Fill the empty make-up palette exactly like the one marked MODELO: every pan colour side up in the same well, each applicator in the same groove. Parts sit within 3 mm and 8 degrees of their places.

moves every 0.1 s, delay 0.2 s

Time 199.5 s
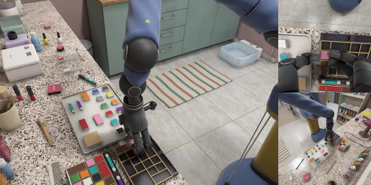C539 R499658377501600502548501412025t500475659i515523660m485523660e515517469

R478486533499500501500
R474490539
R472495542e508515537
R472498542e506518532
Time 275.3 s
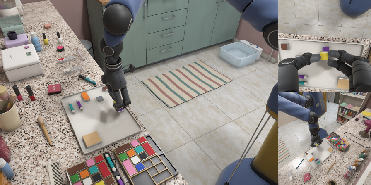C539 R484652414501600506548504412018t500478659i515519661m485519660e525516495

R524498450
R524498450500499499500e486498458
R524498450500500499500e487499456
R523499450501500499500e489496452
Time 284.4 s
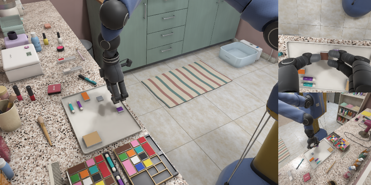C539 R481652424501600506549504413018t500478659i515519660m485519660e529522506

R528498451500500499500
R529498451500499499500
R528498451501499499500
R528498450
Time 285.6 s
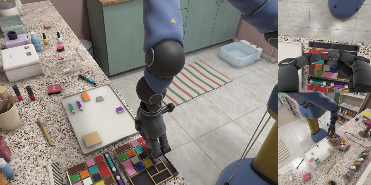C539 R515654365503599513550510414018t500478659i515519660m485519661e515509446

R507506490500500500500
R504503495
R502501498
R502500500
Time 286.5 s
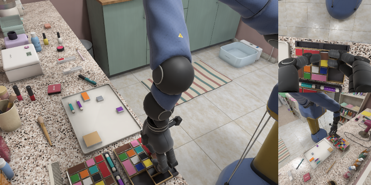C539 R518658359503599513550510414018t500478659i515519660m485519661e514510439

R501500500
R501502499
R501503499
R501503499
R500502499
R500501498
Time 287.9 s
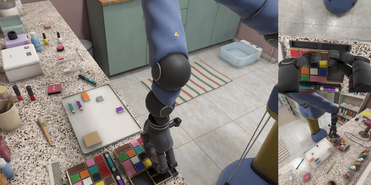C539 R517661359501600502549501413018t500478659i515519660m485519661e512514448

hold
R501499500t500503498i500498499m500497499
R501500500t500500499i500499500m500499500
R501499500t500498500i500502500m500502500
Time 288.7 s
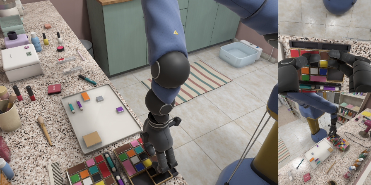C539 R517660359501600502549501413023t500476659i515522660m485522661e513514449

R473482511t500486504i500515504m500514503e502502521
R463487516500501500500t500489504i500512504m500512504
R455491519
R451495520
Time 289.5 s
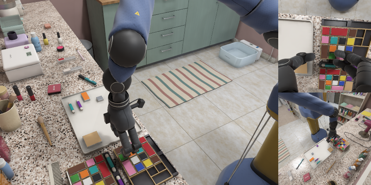C539 R484652372501600501549500413052t500462663i515537664m485537664e515515464

R459503517e495511502
R467506514
R474507511
R484507507
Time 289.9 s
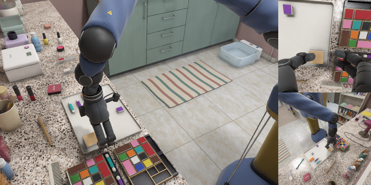C539 R466654379501600501549500413052t500462663i515537664m485537664e513518466

R492506504
R497502501
R500499500499500501500
hold
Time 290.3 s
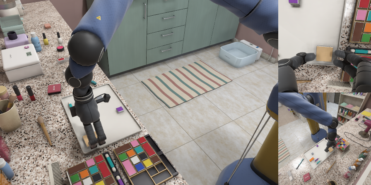C539 R461657381501600501549500413052t500462663i515537664m485537664e512520465

R501499500
hold
hold
hold
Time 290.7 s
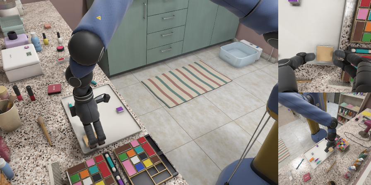C539 R461657381500600500549500413052t500462663i515537664m485537664e512520465

R502505500
R502511499
R501511500
R501505500t500504497i500496496m500497496
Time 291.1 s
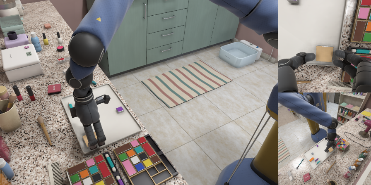C539 R461660381500600500549500413052t500462663i515537664m485537664e511522465

R501500500t500506496i500495496m500496496
Rt500503497m500496496
Rt500498501i500502501m500496499
Ri500501500m500501500
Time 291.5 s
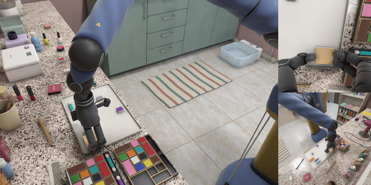C539 R461662381500600500549500413046t500465660i515534661m485534661e511522464

Rt500502501i500499499m500499500
R501497500t500505499i500496498m500498499
Rt500505497i500496498m500497498
hold
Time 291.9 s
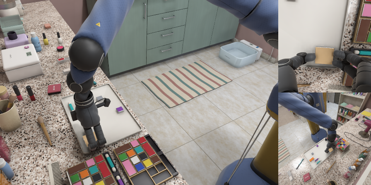C539 R461662381500600500549500413047t500464661i515534660m485533661e511522464

Ri500496499
Rt500505497m500496499
Ri500495499
hold
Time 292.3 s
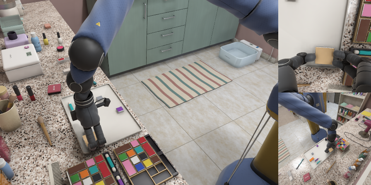C539 R461662381500600500549500413047t500464660i515533660m485533660e511522464

R501496499t500506497i500494498m500494498
R503490498
R506483495501500500500
R515480488
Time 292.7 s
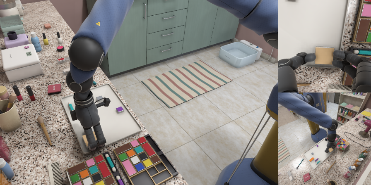C539 R461660380500600500549500413047t500464660i515533660m485533660e511522465

R524480480502500499500
R533485472
R538490466
R541495464501500500500
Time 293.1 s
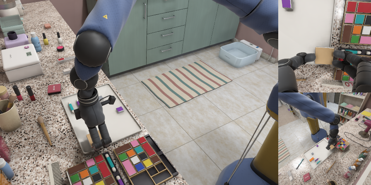C539 R470653372501600502549501413047t500463660i515533660m485533660e513516459

R542497464502500499500e497497470
R542499464
R541500464501500499500
R538500466501500499500
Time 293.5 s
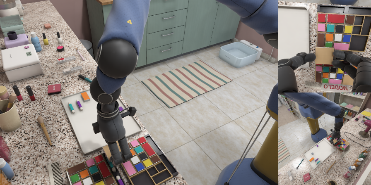C539 R487652357501600505549503413047t500463660i515533660m485533660e513513447

R536502469
R530504474501500499500
R524506480
R516506487
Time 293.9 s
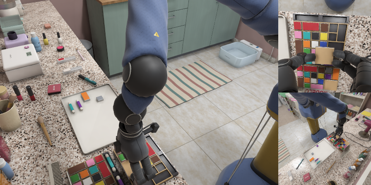C539 R502654344502600507549505413047t500464660i515533660m485533660e514511432

R509505493
R505503497500500500500
R503501498
hold
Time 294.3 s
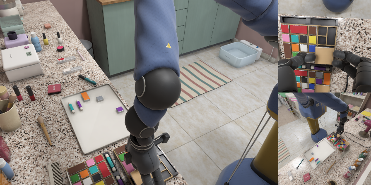C539 R507657340502600507549505413047t500464660i515533660m485533660e513512427

hold
R501499500
hold
hold
hold
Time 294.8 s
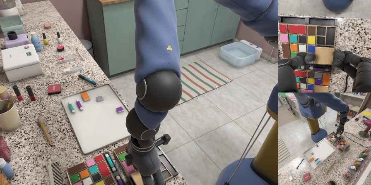C539 R507657340502600507549505413047t500464660i515533660m485533660e513512427

R501499500500500499500
R501502501
R501504501501500499500
R501503500
R501502499
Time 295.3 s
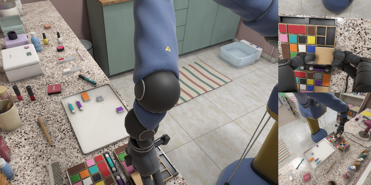C539 R507658340503600507549505413047t500464660i515533660m485533660e513513426

R501501498t500506498i500494497e496507500
R501500498499500500500
R501501500497500500500
R502501501496500501500
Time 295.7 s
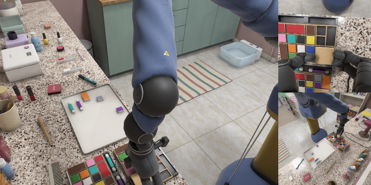C539 R507659339504600508549505413047t500463660i515533660m485533660e512514426

R502501502496500502500
R502500501496500502500
hold
hold
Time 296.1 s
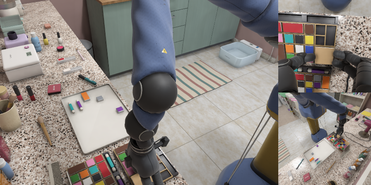C539 R507661340502600503549501413047t500463660i515533660m485533660e511516432

hold
R501498500t500504499i500497499m500497499
R501497500t500501500i500499500m500499500
R501496500t500499502i500501500m500501500
R501495500t500498503i500503503m500503502
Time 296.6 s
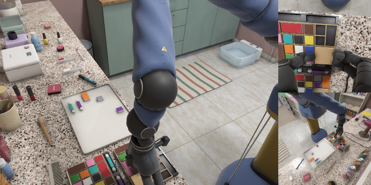C539 R507660340502600501549500413047t500463660i515533660m485533660e511516432

R500490503t500497504
R499484508t500504498i500496500m500495500
R496482519i500498500m500499500
R493485531t500505496i500499499m500499499
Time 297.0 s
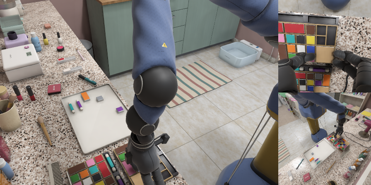C539 R506657341502600501549500413050t500461663i515535662m485534662e512514435

R490489541t500502498i500500499m500496499
R488493547t500508499i500492499m500494499
R486496551i500492499e502510550
R487498551m500495500e503513550
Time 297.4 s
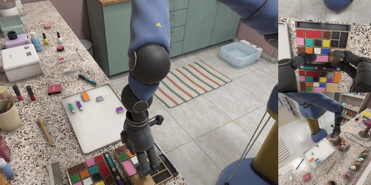C539 R502652358502600500549500413040t500468659i515531661m485530660e514513453

R487499551t500500499i500500499m500498499
R487499550t500501499i500498499m500497499
R487498551t500498500i500499500m500499500
R487498551t500501499i500497499m500498499
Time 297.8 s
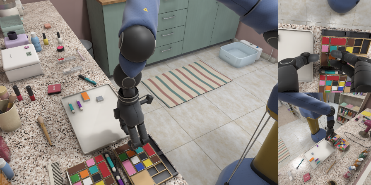C539 R495652379502600500549499413030t500473658i515526660m485525660e516518476

R487498551t500499500i500501500m500500501e511521548
R487499550501500501500t500501500i500500501
R487501548i500501501
R488503543
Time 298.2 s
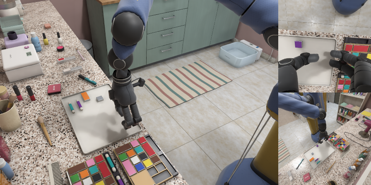C539 R489652401502600499549499413029t500473658i515525660m485525660e522527498

R491505535e509513524
R493507528e508502514
R495506519e505499508
R498505511e502503505
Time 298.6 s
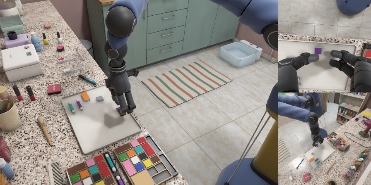C539 R485655417502600500549499413029t500473658i515525660m485525660e527533510

R500503505
hold
hold
hold
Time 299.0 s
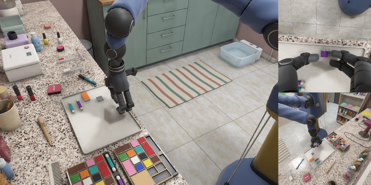C539 R484657420501600501549500413029t500473658i515525660m485525660e527533511

hold
R500506500
R500513500
R501512500
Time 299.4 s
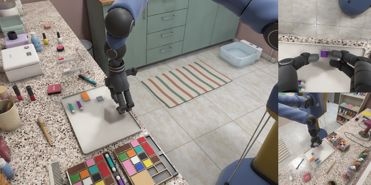C539 R484658420501600501549500413029t500473658i515525660m485525660e527533511

R502506500499500501500t500504501i500496500m500495500
R501501499t500505501i500495500
Rt500505500i500495500m500494500
Rt500504500i500495500m500494500
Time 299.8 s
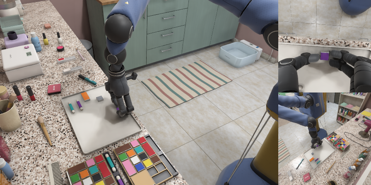C539 R483662420501600500549500413023t500476659i515522660m485522661e526536511

Ri500495500m500494500
Rt500499499i500499500m500499499
Rt500501498i500499499m500498498
R501498500t500504497i500497498m500496497
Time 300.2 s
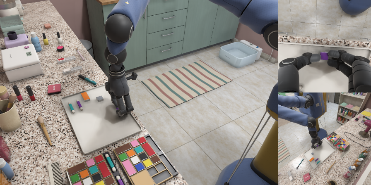C539 R483662420500600500549500413018t500478660i515519661m485518661e526535511

R501491498501501500500t500506497i500496498
R503484495m500495498
R508480486501500500500t500507497i500495498m500494498
R512479476502499500500
